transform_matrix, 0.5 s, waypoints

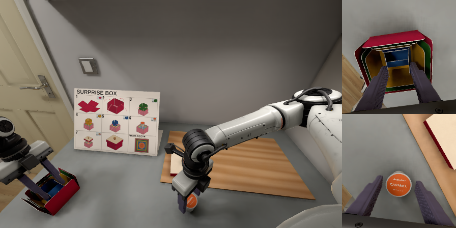R 319 -215 49, 0 0 -100, 25 -97 0, 66. L 588 187 57, -19 -16 -97, 62 -79 1, 45. Base. Camera 147 -44 555, 72 -41 -56, -50 -87 0
right matrix: 0.967 0.255 -0.005 0.319 0.255 -0.967 0.001 -0.215 -0.004 -0.002 -1.000 0.049; gripper: 0.066
left matrix: 0.762 0.619 -0.188 0.588 0.599 -0.785 -0.157 0.187 -0.245 0.007 -0.969 0.057; gripper: 0.045
base: 0.000 0.000 0.000

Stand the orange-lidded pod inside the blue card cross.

right matrix: 0.967 0.255 -0.004 0.319 0.255 -0.967 0.001 -0.215 -0.004 -0.002 -1.000 0.050; gripper: 0.060
left gripper: 0.049
